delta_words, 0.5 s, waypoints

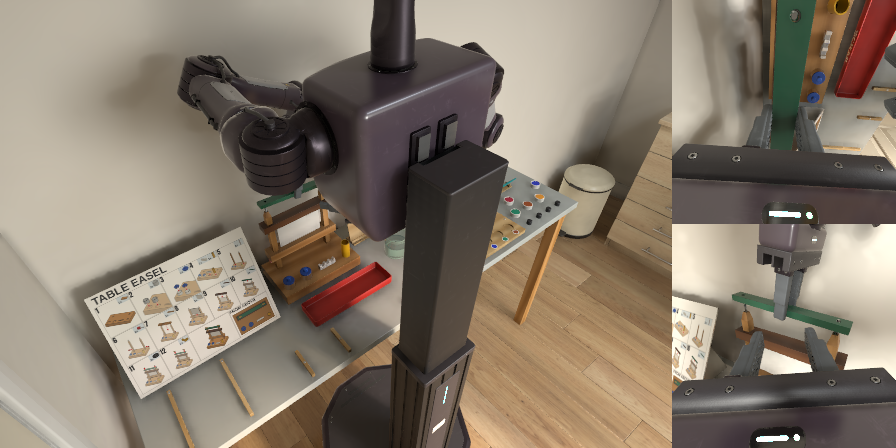R -70 736 947, -90 7 42, 42 -9 90, 46. L -171 741 998, -14 99 -9, 58 1 -82, 25. Base. Camera 1797, -4 66 75, 100 7 0

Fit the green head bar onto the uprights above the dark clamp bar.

R right 0 L right 1 down 17 tipright 1 close 25 B500500500
